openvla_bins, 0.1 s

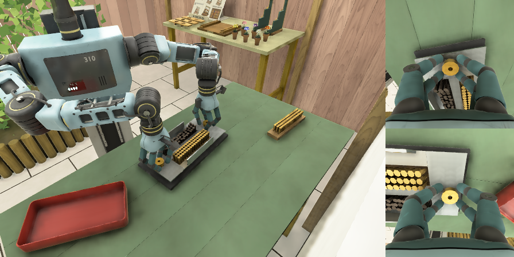R -108 105 704, 3 76 64, -60 53 -60, 23, tips 19 -19 131, 19 20 131, -19 20 131, -19 -20 131. L 53 -23 849, 3 77 64, 63 48 -61, 23, tips 19 20 131, 19 -20 131, -19 -20 131, -19 19 131. Base. Camera 582, -3 -77 -64

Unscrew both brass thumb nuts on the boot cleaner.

128 128 128 128 121 122 34 128 128 128 128 128 128 128 128 128 128 128 128 128 128 128 128 121 122 30 128 128 128 128 129 128 128 129 128 128 128 128 128 128 128
